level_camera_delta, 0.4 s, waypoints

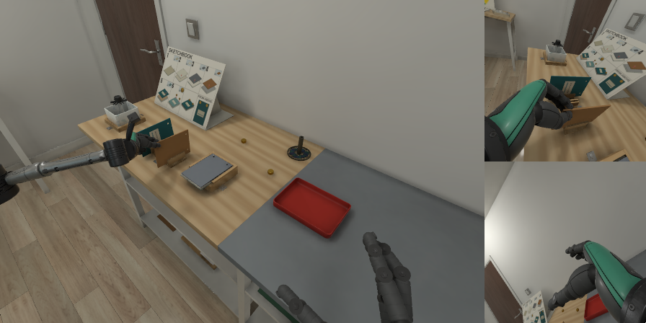R 100 288 153, -39 -11 92, 86 -42 31, 96, tips 15 -12 123, 21 106 124, 4 106 125, -13 107 122, -28 104 102. L -307 520 737, 53 61 59, 74 0 -67, 0, tips 15 -39 124, 24 -53 125, 5 -53 125, -10 -40 60, -21 -40 54. Base. Camera 638, 0 63 78, 100 1 0

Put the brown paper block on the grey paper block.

R500500500 L497424496492500492500t502481493i498510496m500508496r500498496l500499498
